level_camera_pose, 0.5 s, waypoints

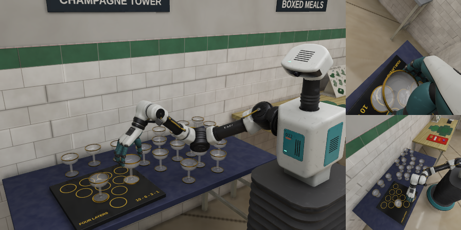R -176 594 1122, 0 100 0, -69 0 -72, 79, tips 15 1 125, 21 95 126, 4 95 125, -12 90 121, -28 93 108. Base. Camera 825, 0 33 94, 100 0 0
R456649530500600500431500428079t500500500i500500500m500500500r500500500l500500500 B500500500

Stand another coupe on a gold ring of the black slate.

R447661528500600500431500428064t500529499i500482501m501489500r500499500 B500500501
